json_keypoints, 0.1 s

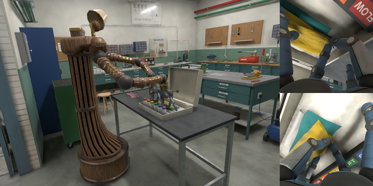R 700 -357 50, 25 9 -96, -94 -21 -26, 0, tips 0 1 176, 116 0 177, 0 21 175, -116 0 177. L 638 -165 50, 24 9 -97, -96 -14 -25, 0, tips 0 26 180, 127 0 172, 0 7 175, -116 0 177. Base. Camera 203 -1811 590, 14 96 -26, 99 -16 -5
{"right": {"points": [670.5, -367.9, 166.0, 709.6, -355.1, 52.8, 690.7, -359.2, 47.6], "thumb": [0.0, 1.0, 175.9], "index": [115.6, -0.1, 176.9], "middle": [0.3, 20.7, 175.3], "ring": [-116.0, -0.3, 177.3]}, "left": {"points": [608.9, -176.5, 165.8, 628.0, -166.6, 47.4, 647.2, -163.7, 52.4], "thumb": [0.0, 26.3, 180.2], "index": [127.0, -0.4, 172.4], "middle": [-0.1, 7.4, 175.4], "ring": [-115.9, 0.0, 177.4]}, "base": [0.0, 0.0, 0.000]}

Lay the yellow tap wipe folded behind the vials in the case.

{"right": {"points": [670.1, -367.8, 166.4, 709.2, -355.0, 53.2, 690.3, -359.1, 48.0], "thumb": [0.0, 14.5, 166.2], "index": [116.6, -0.2, 176.4], "middle": [0.2, 0.1, 163.1], "ring": [-116.4, -0.3, 176.8]}, "left": {"points": [608.2, -176.4, 165.8, 627.1, -166.4, 47.3, 646.2, -163.6, 52.3], "thumb": [0.0, 13.5, 173.9], "index": [129.9, -0.4, 170.5], "middle": [-0.1, 11.8, 172.6], "ring": [-116.8, 0.0, 176.9]}, "base": [0.0, -0.1, 0.000]}
